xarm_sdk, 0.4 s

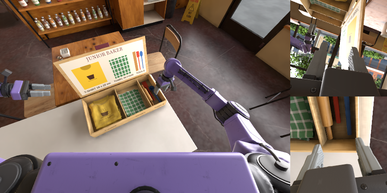R 521 -100 147, -7 19 -98, 48 -85 -20, 60. L 447 525 266, 31 -81 -49, 88 43 -17, 40. Base. Head 0 60. Camera 117 0 776, 50 0 -87, 0 -100 0
right.set_servo_cartesian([521.2, -99.6, 146.8, -168.4, -1.6, 29.1])
right.set_gripper_position(542)
left.set_servo_cartesian([446.9, 525.1, 265.6, -161.0, 58.5, 132.6])
left.set_gripper_position(363)
base.move(0.0, 0.0, 0.0)
head.move(0.0, 60.3)

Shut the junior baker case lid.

right.set_servo_cartesian([462.1, -166.0, 160.0, -170.4, -1.8, 34.2])
left.set_servo_cartesian([446.8, 525.1, 265.2, -161.0, 58.4, 132.6])
head.move(0.0, 60.1)
